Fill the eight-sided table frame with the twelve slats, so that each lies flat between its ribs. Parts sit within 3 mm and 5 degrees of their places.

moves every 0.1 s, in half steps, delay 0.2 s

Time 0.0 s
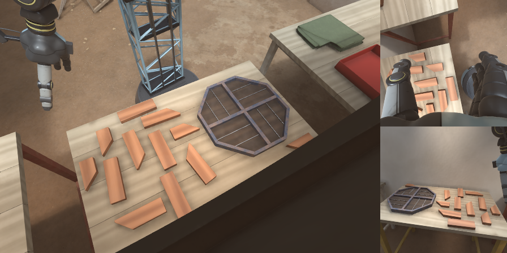C561 R395623355466592482478510597152t500408676i530590678m500590678r470590678e431448402

hold
Ri500503499r500503499
Ri500513494r500513494
Ri500521490r500521490
Ri500528482r500528482
Ri500521485r500521485
Ri500512490r500512490
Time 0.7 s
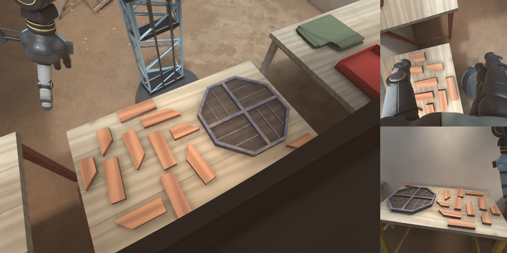C561 R395623355466592482478510597152t500408676i530611668m500590678r470611668e431448402

hold
Ri500508494r500508494
Ri500507494r500507494
R500504500i500505496r500505496
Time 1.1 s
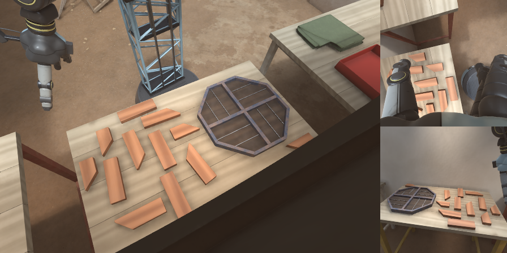C561 R395623355466592482478510597152t500407676i530619662m500590678r470619662e431448402

R500514500i500503497r500503497e500514500
R500528500e500530500
R501544502e498542499
R502552501i500504497r500504497e495550496
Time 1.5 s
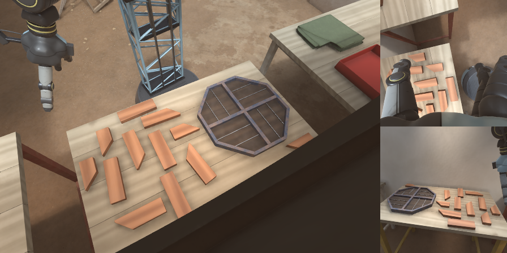C561 R395626355466592482478510597152t500407676i530622659m500590678r470622659e431451401

R500550500e494550498
R500544500i500503497r500503497e498544501
R499542502e499544502
R499542502e502544501
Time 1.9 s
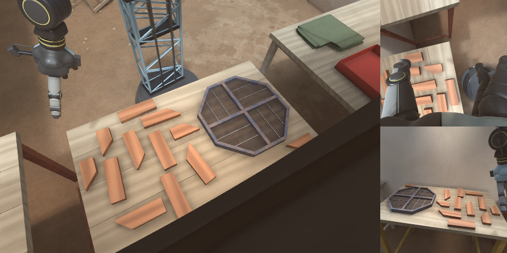C561 R395636355466592482478510597152t500407676i530625657m500590678r470625657e430461401

R500544500e500546500
R500544500e500544500
R502544501e500544500
R500544500e500544500
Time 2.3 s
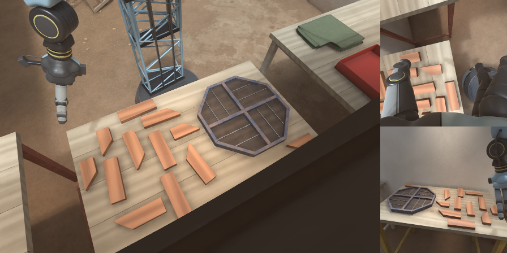C561 R395645355466592482478510597152t500407676i530625657m500590678r470625657e430471401

R500542500e500542500
R500534500e503536503
R502520501e507522504
hold
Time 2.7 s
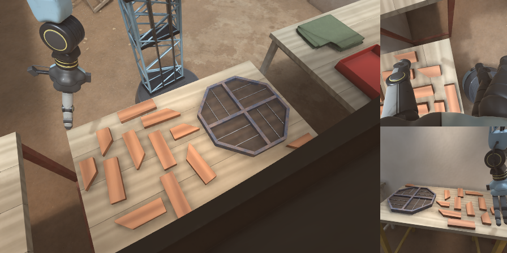C561 R395654355466592482478510597152t500407676i530625657m500590678r470625657e430479401

hold
hold
hold
hold
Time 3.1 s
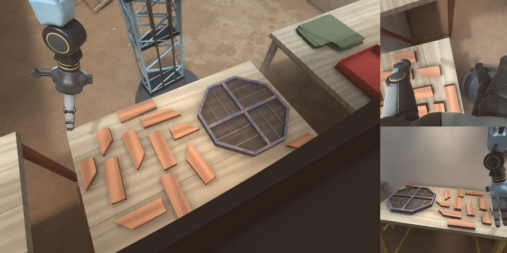C561 R395655355466592482478510597152t500407676i530625657m500590678r470625657e431480402

R502500501
R513502499502496501500
R538504496502488501500
R570508494504480499500e514500495
R599508494506470500500e521500493
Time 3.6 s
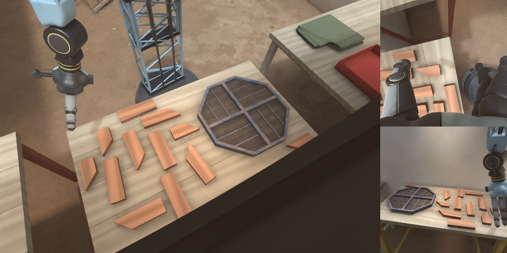C561 R398655354466592482475510596152t500407676i530625657m500590678r470625657e432480401

R625510497508462500500e532500488
R652508498510454501500e541498486
R678506503510446501500e547498486
R696500510508438500500e551498487
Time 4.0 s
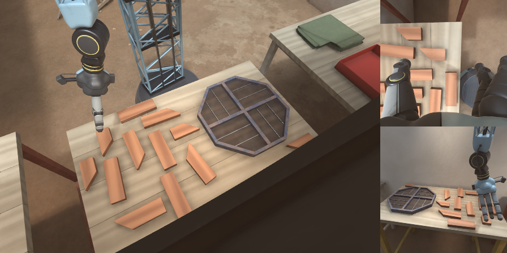C561 R423657354471594479451504587152t500407676i530625657m500590678r470625657e438480399

R713494519506430502500e555496488
R724488530504426501500e559496489
R730480545500422500500e561496490
R731470557496420499500e560494492
